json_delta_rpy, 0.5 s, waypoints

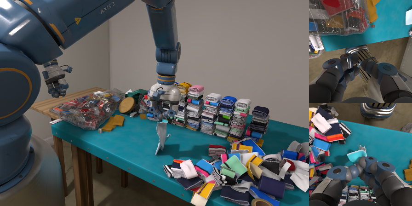R 543 -211 933, 1 1 -100, -2 100 1, 0, tips 0 -6 110, 16 6 112, -17 8 113. L 500 266 935, -3 -42 -91, -8 -90 42, 3, tips 0 13 113, 15 -13 115, -15 -13 115. Camera -112 -516 1231, 83 44 -33, 48 -88 5

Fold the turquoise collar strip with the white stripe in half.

{"right": {"position": {"x": -15.3, "y": -16.0, "z": 119.7}, "rotation": {"roll": -0.3, "pitch": 0.5, "yaw": 2.2}, "thumb": {"thumb_x": 0.0, "thumb_y": 5.6, "thumb_z": -4.2}, "index": {"index_x": -0.4, "index_y": -3.2, "index_z": -2.3}, "middle": {"middle_x": 1.6, "middle_y": -6.4, "middle_z": -4.4}}, "left": {"position": {"x": -0.2, "y": -0.1, "z": 0.2}, "grip": 0.02, "thumb": {"thumb_x": 0.0, "thumb_y": 0.4, "thumb_z": 0.7}, "index": {"index_x": 0.0, "index_y": -0.1, "index_z": 0.4}, "middle": {"middle_x": 0.0, "middle_y": -0.1, "middle_z": 0.4}}}
